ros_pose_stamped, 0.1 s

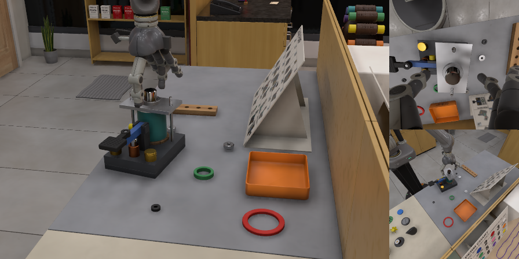R 533 281 184, 0 1 -100, 26 97 1, 111, tips 0 -68 176, 30 122 159, 0 66 178, -30 123 159. Base. Camera 812 -893 625, -12 90 -42, 99 13 -2
pose: {position: {x: 0.5334, y: 0.2813, z: 0.1840}, orientation: {x: 0.131, y: 0.991, z: 0.007, w: 0.000}}
gripper: {position: 0.1113}
thumb: {thumb_x: 0.0000, thumb_y: -0.0682, thumb_z: 0.1760}
index: {index_x: 0.0303, index_y: 0.1224, index_z: 0.1591}
middle: {middle_x: 0.0000, middle_y: 0.0663, middle_z: 0.1780}
ring: {ring_x: -0.0303, ring_y: 0.1226, ring_z: 0.1590}
base: {forward: 0.0000, left: 0.0000, turn_left: 0.000}

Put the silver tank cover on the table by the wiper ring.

pose: {position: {x: 0.5337, y: 0.2817, z: 0.1644}, orientation: {x: 0.131, y: 0.991, z: 0.007, w: 0.000}}
gripper: {position: 0.1115}
thumb: {thumb_x: 0.0000, thumb_y: -0.0679, thumb_z: 0.1753}
index: {index_x: 0.0303, index_y: 0.1256, index_z: 0.1559}
middle: {middle_x: 0.0000, middle_y: 0.0659, middle_z: 0.1776}
ring: {ring_x: -0.0303, ring_y: 0.1248, ring_z: 0.1574}
base: {forward: 0.0001, left: 0.0000, turn_left: 0.000}
